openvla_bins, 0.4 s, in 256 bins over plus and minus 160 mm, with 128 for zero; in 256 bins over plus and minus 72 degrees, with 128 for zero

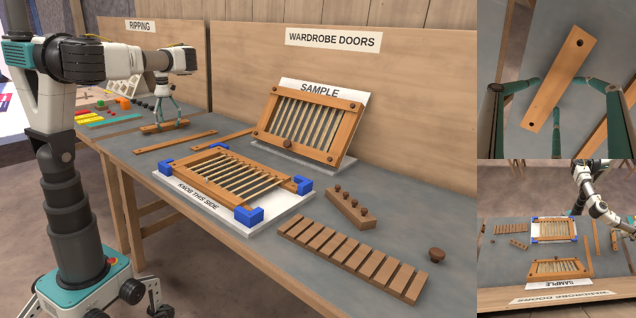R -360 -171 1591, 0 91 42, 56 35 -75, 80, tips 0 -46 200, 40 23 200, -41 23 200. Base. Camera 549, 0 -91 -42

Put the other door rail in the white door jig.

128 128 128 128 128 128 69 128 141 127 115 121 127 141 121 127 128 128 128
